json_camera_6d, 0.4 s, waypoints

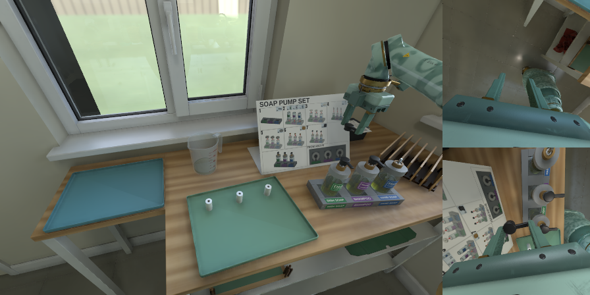R 426 -71 594, 0 80 61, 23 59 -77, 49. L -496 240 225, -1 80 60, 91 -24 32, 46. Base. Head -24 37. Camera 553, 0 -80 -60
{"right": {"position": [0.426, -0.071, 0.594], "rotation": [0.974, -0.137, 0.183, 0.228, 0.589, -0.775], "gripper": 0.049}, "left": {"position": [-0.496, 0.240, 0.225], "rotation": [-0.403, -0.555, 0.727, 0.915, -0.239, 0.325], "gripper": 0.046}, "base": [0.000, 0.000, 0.000], "head": [-0.421, 0.648]}

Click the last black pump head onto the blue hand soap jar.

{"right": {"position": [0.424, -0.071, 0.593], "rotation": [0.973, -0.141, 0.183, 0.231, 0.589, -0.774], "gripper": 0.040}, "left": {"position": [-0.497, 0.241, 0.224], "rotation": [-0.407, -0.558, 0.724, 0.914, -0.242, 0.327], "gripper": 0.046}, "base": [-0.022, -0.039, -0.148], "head": [-0.420, 0.648]}
